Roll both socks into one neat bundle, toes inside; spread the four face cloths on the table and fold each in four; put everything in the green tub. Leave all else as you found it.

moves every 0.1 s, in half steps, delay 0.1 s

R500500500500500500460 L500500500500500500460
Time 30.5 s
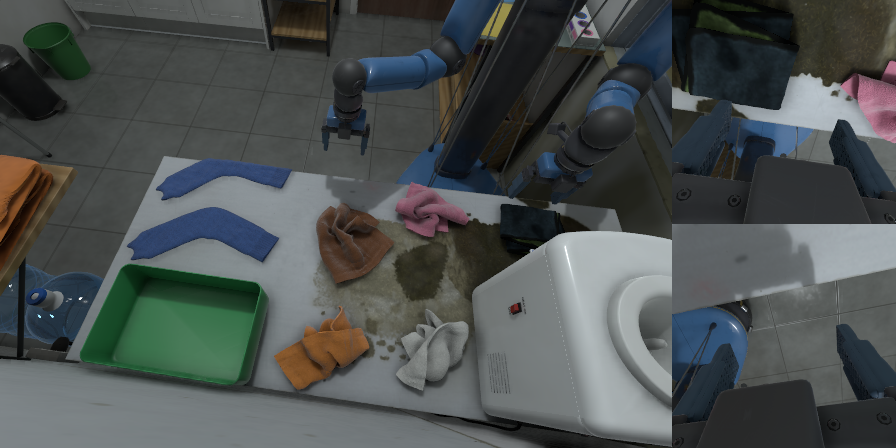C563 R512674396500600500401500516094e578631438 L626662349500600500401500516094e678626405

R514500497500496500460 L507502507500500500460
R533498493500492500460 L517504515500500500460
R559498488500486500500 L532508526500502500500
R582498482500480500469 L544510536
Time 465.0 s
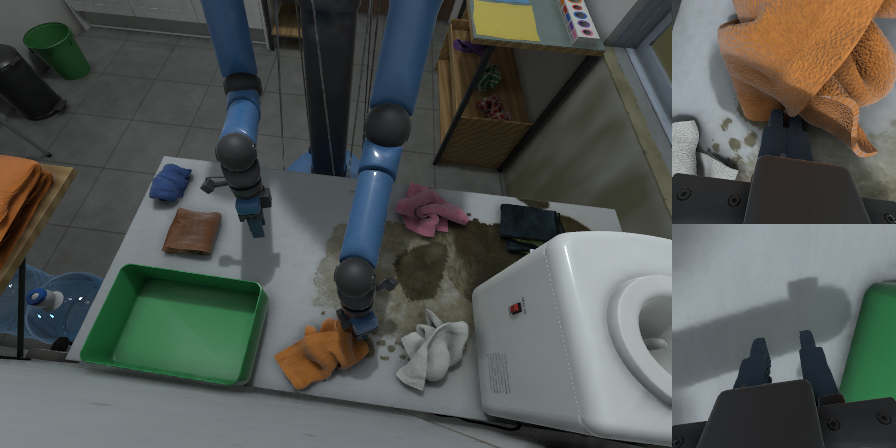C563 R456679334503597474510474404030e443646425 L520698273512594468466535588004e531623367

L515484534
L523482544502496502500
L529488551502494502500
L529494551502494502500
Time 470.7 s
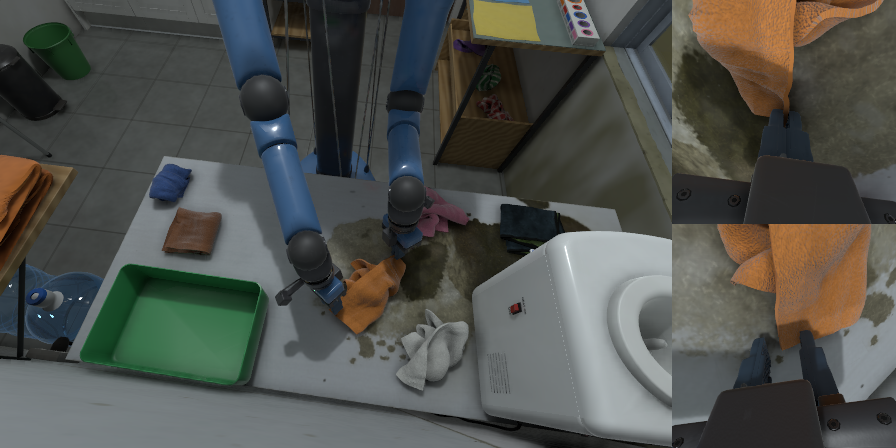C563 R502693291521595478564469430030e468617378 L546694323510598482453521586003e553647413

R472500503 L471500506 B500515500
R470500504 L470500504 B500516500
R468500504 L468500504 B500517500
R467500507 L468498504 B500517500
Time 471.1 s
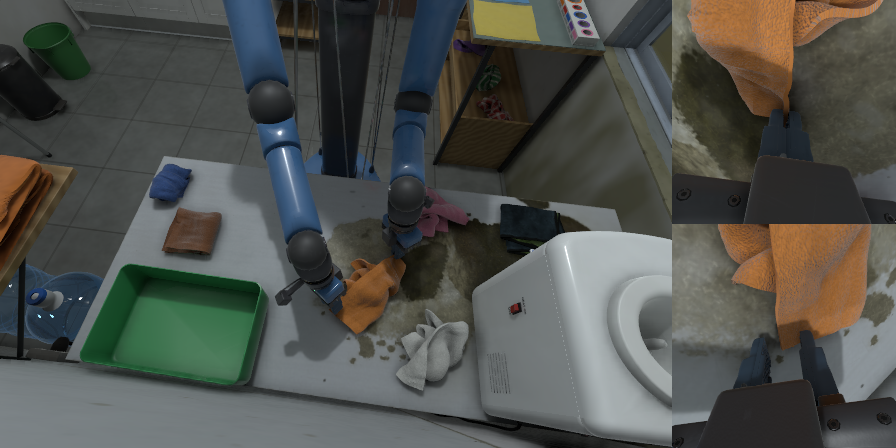C563 R502693290521595478564469430030e471621379 L547694323510598482453521586003e559647411

R469498506 L468498504 B500516500
R469500506 L469500506 B500515500
R468500504 L469500506 B500515500
R468500504 L468500504 B500516500
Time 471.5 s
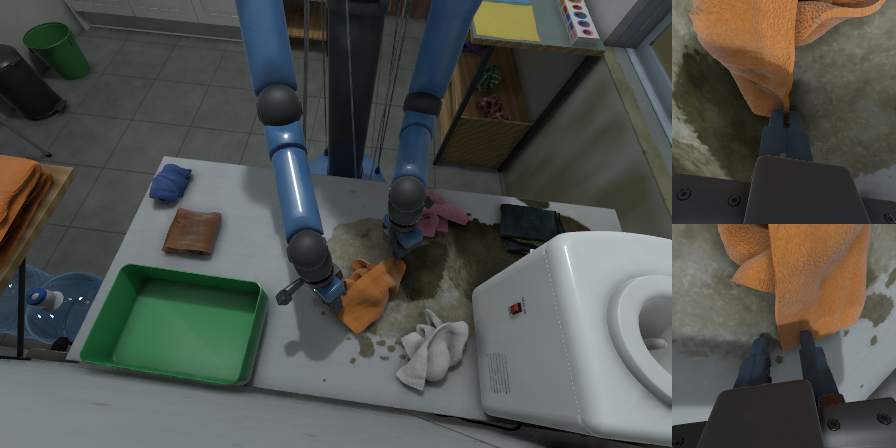C563 R503693290521595478564469430030e474623381 L547694323510598482453521586003e563647410

R470500504 L470498504 B500515500
R474498503 L473500505 B500514500
R474500505 L474500505 B500513500
R474500505 L476498503 B500512500
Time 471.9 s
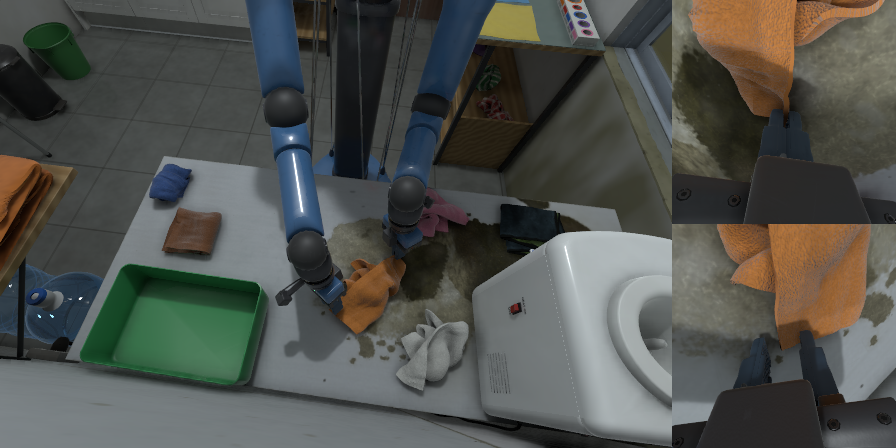C563 R503693290521595478565469430030e477626382 L547694323510598482453521586003e568647409

R478500504 L478498502 B500511500
R482498503 L480498504 B500509500
R484498503 L484500503 B500508500
R488500502 L488500502 B500506500
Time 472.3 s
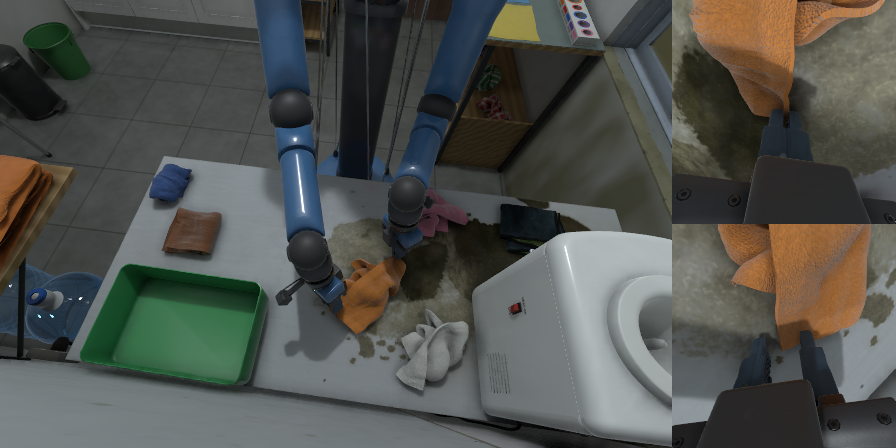C563 R503693290521595478565469430030e480627382 L547694323510598482453521586003e572647407

R490500502 L490500502 B500505500
R494500501 B500503500
R496500501 L496500501
hold
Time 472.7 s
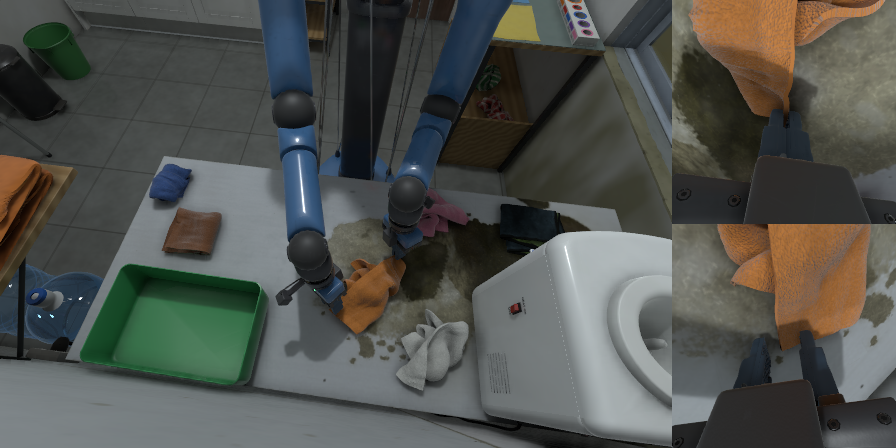C563 R503694290521595478564469430030e481628382 L547694323510598482453521586003e573647406

hold
L500498502
hold
hold
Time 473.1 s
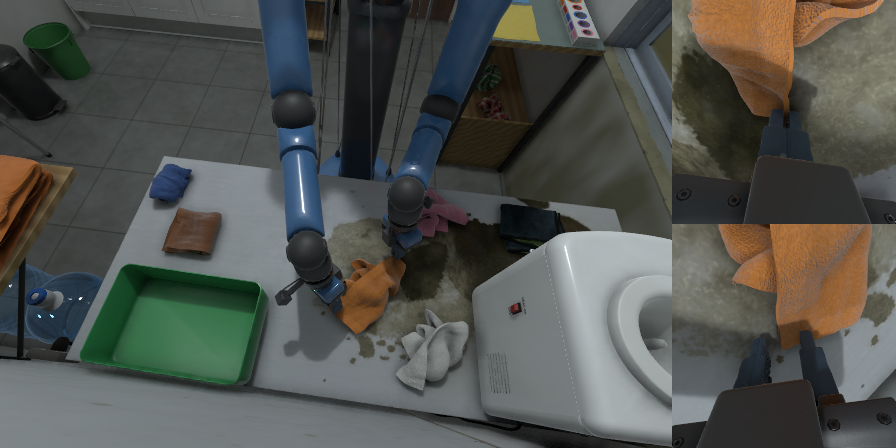C563 R502694291521595478564469430030e481628382 L547694323510598482453521586003e573647407

hold
R502502498505502503500
R505506497508502509500
R509508494513502514500
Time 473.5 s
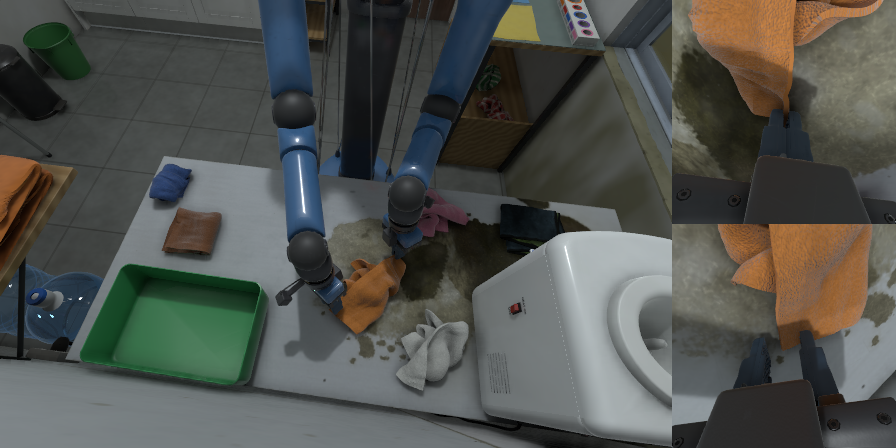C563 R503694290520596479564471429030e481627381 L547694324510598482453521586003e573647407

R509512492517504515500
R508514490515504513500
R507516495513502512500
R504512497507502507500
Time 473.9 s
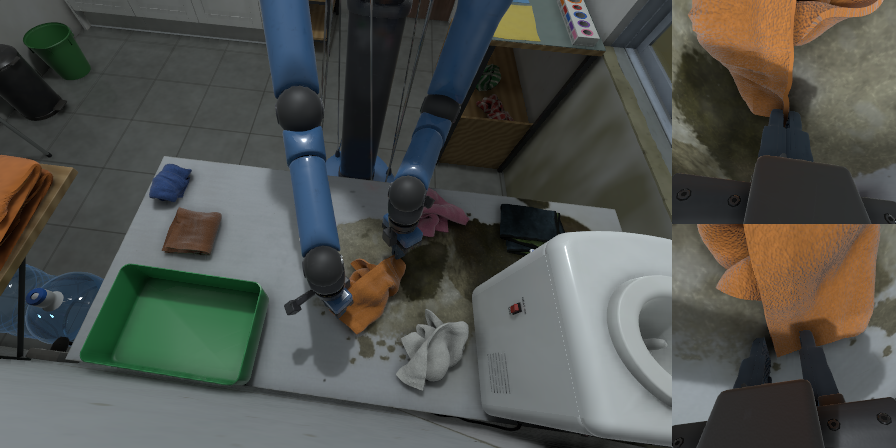C563 R505697289510599489565485425030e486615371 L547694323510598482453521586003e573647407

R500508502503500504500e511436461
Re506460476
hold
hold
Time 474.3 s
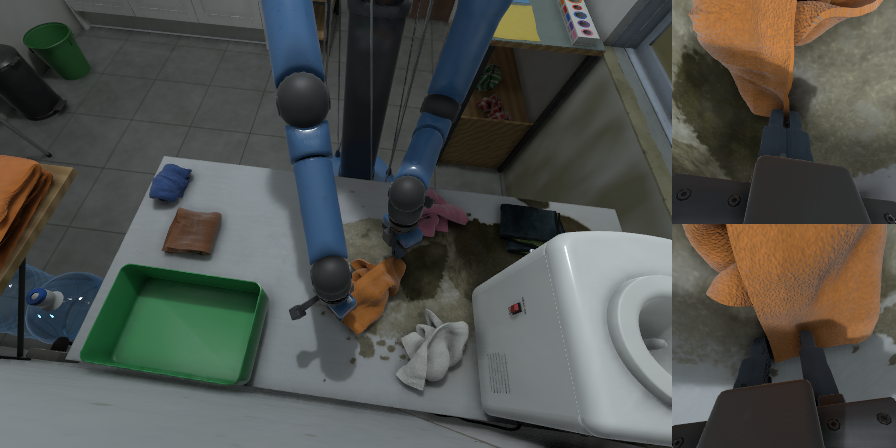C563 R505698288506600492565490425030e489601362 L547694324510598481453521586003e573647407

hold
R498502502500500500490
R498502502500500500490
R498502502500500500490
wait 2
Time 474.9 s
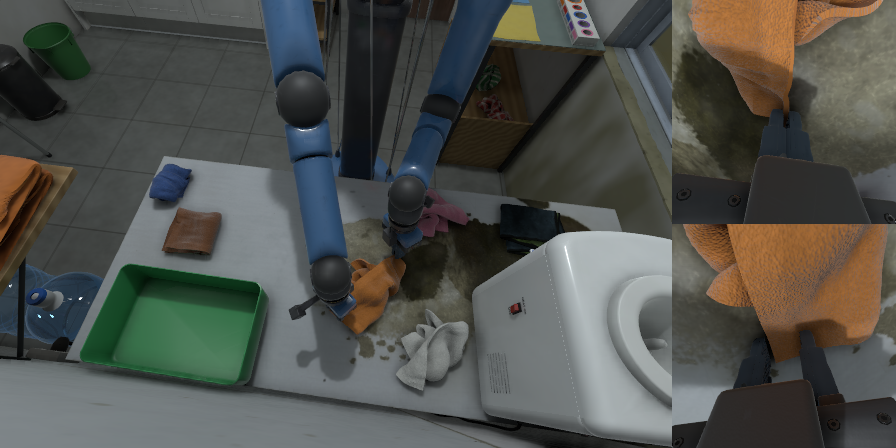C563 R505698288507599492565490425030e489601361 L547694324510598482453521586003e573647407

R500502502500500502490
R500502502500500502490
R499504504502500500494
R499504504502500500494
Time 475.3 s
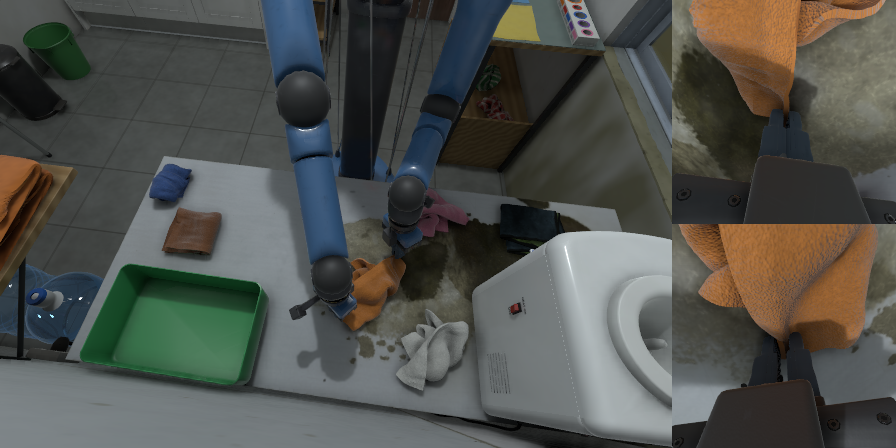C563 R505698288506599492565490425011e489601361 L547694324510598482453521586003e573647407

R498502502502500500494
hold
R498504502500500502495
hold
